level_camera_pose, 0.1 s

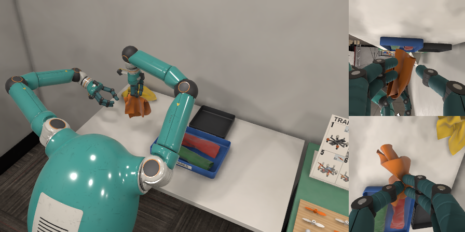R -129 928 1284, 9 98 19, 27 -20 94, 0, tips 0 -13 145, 12 1 146, -12 3 146. L -260 1032 1356, 85 37 -39, 42 -1 91, 28, tips 0 23 146, 12 -22 146, -12 -22 146. Base. Camera 1163, 3 64 77, 100 -5 0
R468732571509598519527480594000t500500500i500500500m500500500 L435758589585537461542499591028t500500500i500500500m500500500 B500500500

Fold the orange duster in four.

R468732571509598519532479592000t500525487i500482490m500480489 L436758588586537465538499593027
